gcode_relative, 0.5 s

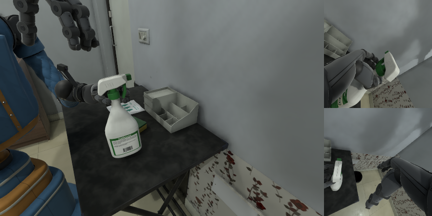R 553 -60 1152, 0 0 -100, 100 0 0, 96, tips 17 -13 122, 29 106 123, 6 107 125, -18 107 121. L 559 74 981, 72 -69 1, -69 -72 2, 35, tips 14 -31 121, 27 -88 125, 6 -78 125, -13 -41 58. Camera 784 -301 1178, -18 86 -48, 98 21 0

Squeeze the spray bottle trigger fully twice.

T2 G91 G1 X0.0 Y0.0 Z0.0 A0.0 B0.0 C0.0 S16.8
T2 M100 (middle) 0.0 13.5 0.8
